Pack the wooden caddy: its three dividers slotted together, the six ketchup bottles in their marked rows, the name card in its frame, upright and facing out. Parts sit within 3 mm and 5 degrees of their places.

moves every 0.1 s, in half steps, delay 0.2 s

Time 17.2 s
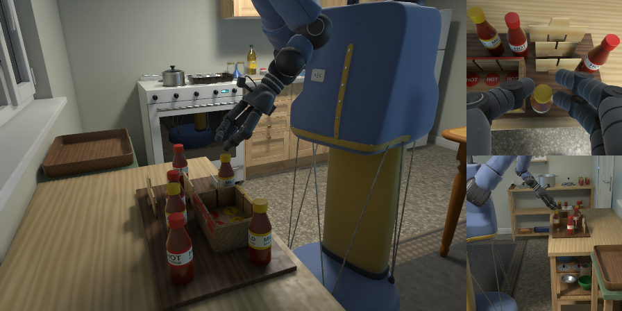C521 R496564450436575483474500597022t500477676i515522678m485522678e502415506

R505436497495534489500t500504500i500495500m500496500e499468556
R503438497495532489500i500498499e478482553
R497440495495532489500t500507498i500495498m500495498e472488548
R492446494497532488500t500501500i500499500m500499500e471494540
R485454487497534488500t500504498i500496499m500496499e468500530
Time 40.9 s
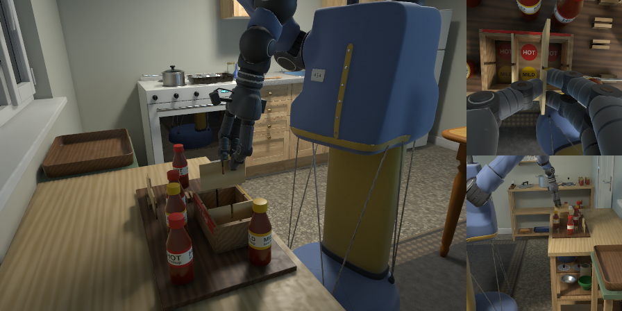C521 R499570424478598499467494594000t500488676i515510678m485509678e487423509

R502506500
hold
hold
hold
R504504499500498500500
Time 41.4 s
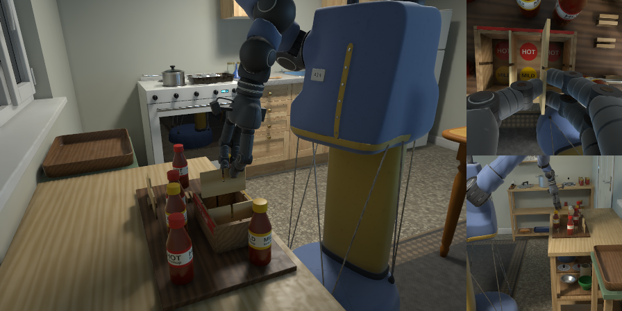C521 R499574424479598499467494594000t500488676i515509678m485509678e486426507

R504508499502496501500
R502510500503496503500
R502510500
R502510500500498502500
R502510500
R502512501
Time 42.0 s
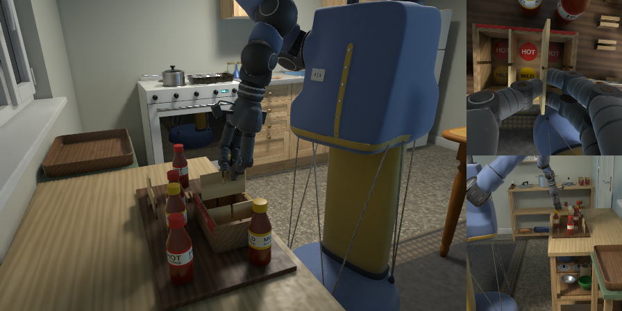C521 R499576424477597499465492593000t500488676i515510678m485509678e487427505

R502512501
R504510499
R504508499
hold
hold
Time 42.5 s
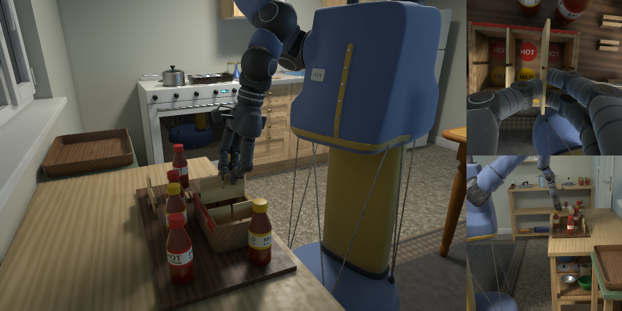C521 R499578424477597499464492593000t500488676i515509678m485509678e486428504

hold
R504508499
R504516499
R504526499
R504532499
R504536499
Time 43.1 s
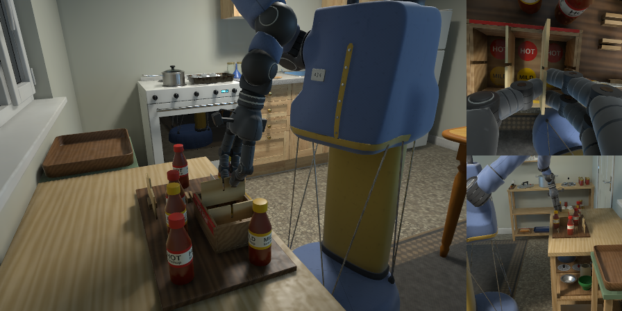C521 R499580424477597499464492593000t500488676i515509678m485509678e486430503

R504534499e486526491
R504528501
R504520501
R502512500
R502508500
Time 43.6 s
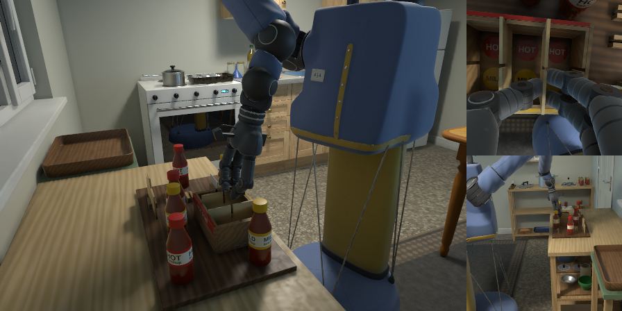C521 R500590424477597499464492593000t500488676i515510678m485509678e485435499

hold
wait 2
R504502499t500509496i500493497m500493497
Rt500501500i500499500m500499500
Rt500498500i500501500m500501500
Rt500497500i500503500m500503500
